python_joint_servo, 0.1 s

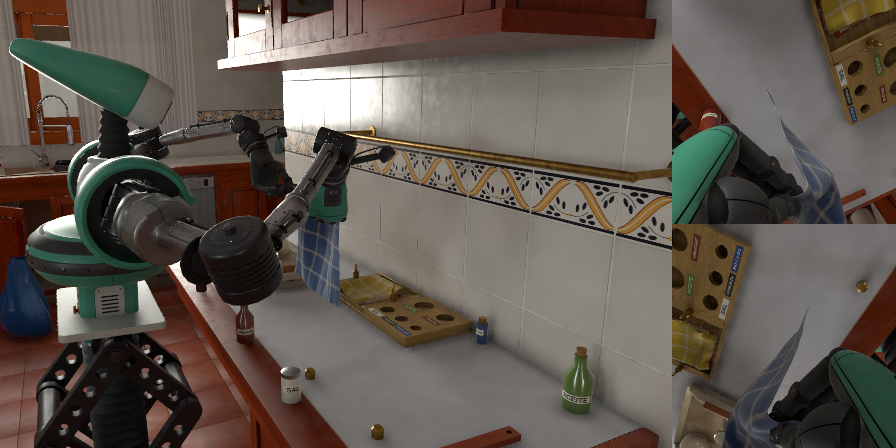R joints 69 75 -45 121 115 -75 151, 421 -147 353, 27 94 -20, -3 -20 -98, 0, tips 13 44 124, 21 50 126, 4 48 126, -13 47 122, -28 49 109. L joints 118 68 -98 121 121 -60 155, 421 75 358, 24 -95 -20, 2 -20 98, 0, tips 16 -47 123, 23 -53 127, 5 -45 124, -13 -47 122, -27 -49 109. Torso joints 334. Base. Camera -89 -1201 591, 43 87 -23, 89 -45 -1
right.servo_j([1.206, 1.308, -0.784, 2.105, 2.004, -1.308, 2.635])
right.gripper.move(0.000)
right.move_thumb(0.013, 0.044, 0.124)
right.move_index(0.021, 0.050, 0.126)
right.move_middle(0.004, 0.048, 0.126)
right.move_ring(-0.013, 0.047, 0.122)
right.move_little(-0.028, 0.049, 0.109)
left.servo_j([2.059, 1.178, -1.702, 2.117, 2.120, -1.040, 2.701])
left.gripper.move(0.000)
left.move_thumb(0.016, -0.047, 0.123)
left.move_index(0.023, -0.053, 0.127)
left.move_middle(0.005, -0.045, 0.124)
left.move_ring(-0.013, -0.047, 0.122)
left.move_little(-0.027, -0.049, 0.109)
torso.move(0.334)
base.move(0.000, 0.000, 0.000)

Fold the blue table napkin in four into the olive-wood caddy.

right.servo_j([1.203, 1.311, -0.784, 2.102, 2.008, -1.308, 2.628])
right.move_thumb(0.020, 0.079, 0.103)
right.move_index(0.019, 0.028, 0.114)
right.move_middle(0.005, 0.035, 0.119)
right.move_little(-0.028, 0.050, 0.109)
left.servo_j([2.059, 1.171, -1.702, 2.116, 2.118, -1.039, 2.707])
left.move_thumb(0.021, -0.080, 0.103)
left.move_index(0.018, -0.028, 0.114)
left.move_middle(0.005, -0.037, 0.119)
left.move_little(-0.027, -0.050, 0.109)
base.move(0.000, 0.040, -0.001)
